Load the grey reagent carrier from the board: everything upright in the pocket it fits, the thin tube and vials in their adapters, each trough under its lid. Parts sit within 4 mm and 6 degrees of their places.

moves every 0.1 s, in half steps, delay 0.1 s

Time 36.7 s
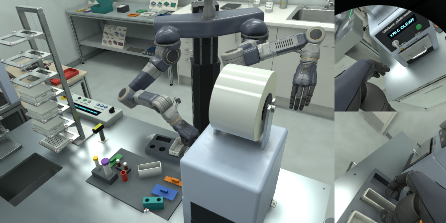C535 R508709482500600498590500457034t515523624i524571625m506572625r490540566l479539559e435679547 L612651476500600500548500588096t515512623i521394624m504394625r487393622l472396602e558621506

R482484471500514500500e492484484
R470486451500524500500
R462490438500532500500
R460494431500536500500
R458496430500536500500
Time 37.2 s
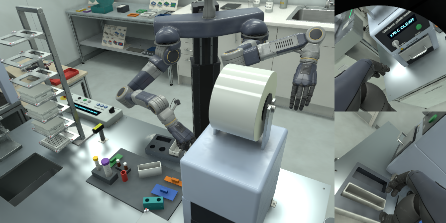C535 R501706469499600499580500439040t515519624i524574625m506575625r490540566l479539559e435676542 L612651476500600500548500588096t515512623i521394624m504394625r487393622l472396602e558621506

R457498429500536500500
R457498429499536502500e502484471
R458498430499536502500e503482470
R457498429500536500500e507484468
R457500429498536499500e511486466
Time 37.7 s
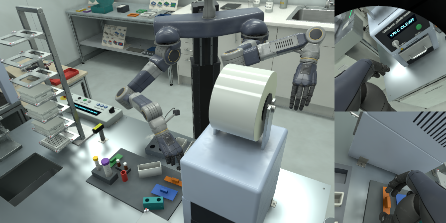C535 R489706449499600500554500416040t515519624i524574625m506575625r490540566l479539559e436672534 L612651476500600500548500588096t515512623i521394624m504394625r487393622l472396602e558621506

R458500430497536500500e513484464
R458498430499536502500
R458498430500536500500
R458500430500536500500
R460502431499534502500
